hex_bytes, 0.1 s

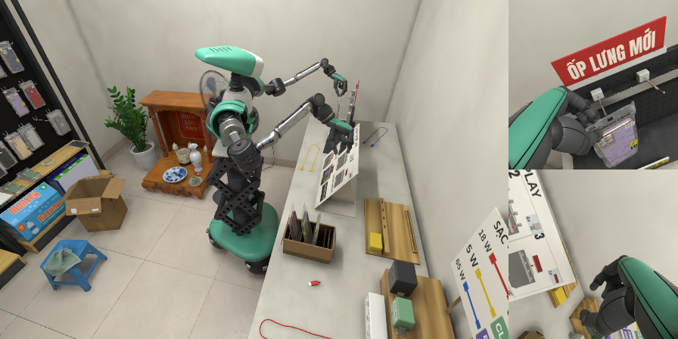R 320 611 848, 5 89 -46, 100 -1 8, 19, tips 15 23 124, 15 71 126, 6 43 74, -10 40 66, -21 39 59. L 514 709 1591, 1 93 -37, -93 14 33, 0, tips 15 -40 124, 23 -54 125, 7 -51 125, -10 -43 55, -22 -42 51. Base. Camera 1828, -3 63 77, 100 5 0

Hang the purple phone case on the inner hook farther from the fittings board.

800800800800800800CC08008008008008008008008008008008008008008008007EA7CC8087B7803881FFF800800800800800800800800800800800800800800800800800800
